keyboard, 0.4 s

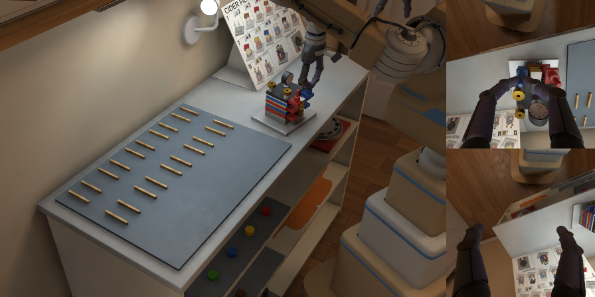R 513 605 1410, 0 100 0, -85 0 -53, 126, tips 0 -74 146, 0 74 147. L 258 738 1240, 3 100 6, -69 7 -72, 2, tips 0 10 145, 0 -8 145. Base. Camera 871, 0 62 78, 100 0 0

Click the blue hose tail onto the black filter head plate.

R> a1 L> a1 r12 x2 thumb 0 -3 -2 index 0 4 -3
